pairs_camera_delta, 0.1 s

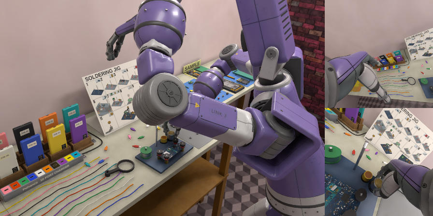R 44 121 1418, -2 86 52, -76 -35 54, 28, tips 15 26 124, 24 70 125, 6 69 125, -10 42 56. L -88 -148 886, -3 85 52, 94 20 -27, 96, tips 15 12 123, 21 -106 124, 4 -106 125, -13 -107 122. Base. Camera 877, 3 -85 -52

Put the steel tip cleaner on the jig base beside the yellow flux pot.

R: position x=+0 y=+4 z=+2 rotation rx=+0.0 ry=-0.1 rz=+0.0 grip=-14 thumb thumb_x=+1 thumb_y=+19 thumb_z=-5 index index_x=-1 index_y=-10 index_z=-2 middle middle_x=+0 middle_y=-8 middle_z=-3 ring ring_x=+0 ring_y=-1 ring_z=+0 | L: position x=+0 y=+0 z=+0
